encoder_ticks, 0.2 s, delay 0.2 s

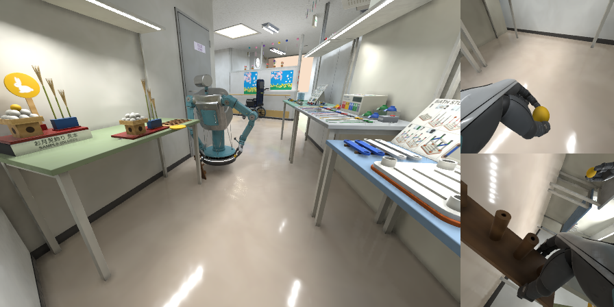R joints 39 3 -121 37 -75 -69 72, 405 -51 277, 92 -17 -34, 18 98 0, 74, tips 16 3 125, 21 92 126, 4 92 125. L joints 6 62 -75 93 111 50 18, 243 345 328, 26 -51 -82, -70 -68 20, 19, tips 15 -24 124, 15 -70 125, 6 -45 63. Torso joints 22. Base. Camera 1841 1013 1036, -85 -39 -37, -41 91 -1
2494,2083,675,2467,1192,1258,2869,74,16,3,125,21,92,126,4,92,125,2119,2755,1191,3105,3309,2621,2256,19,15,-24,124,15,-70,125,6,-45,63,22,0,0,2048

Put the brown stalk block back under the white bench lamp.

2507,2114,681,2544,1198,1247,2823,60,15,27,124,20,78,126,4,83,124,2119,2755,1191,3105,3309,2621,2256,3,16,-33,122,16,-60,123,6,-45,63,22,0,0,2048
